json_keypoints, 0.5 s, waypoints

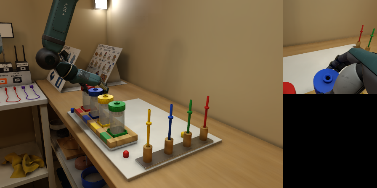R 460 30 155, 41 48 -78, 76 -65 0, 52, tips 15 13 124, 22 79 125, 4 80 125. Base. Camera 137 -797 418, 53 80 -30, 84 -55 2
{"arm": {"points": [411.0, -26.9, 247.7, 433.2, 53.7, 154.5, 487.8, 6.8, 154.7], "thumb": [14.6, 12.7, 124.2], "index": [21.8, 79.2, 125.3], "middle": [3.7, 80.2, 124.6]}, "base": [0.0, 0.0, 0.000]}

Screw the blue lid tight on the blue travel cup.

{"arm": {"points": [444.1, -4.9, 266.9, 423.8, 51.6, 154.4, 502.0, 15.3, 155.1], "thumb": [14.3, 5.6, 124.3], "index": [21.8, 87.1, 125.4], "middle": [3.6, 87.2, 125.6]}, "base": [-0.1, 0.0, 0.000]}
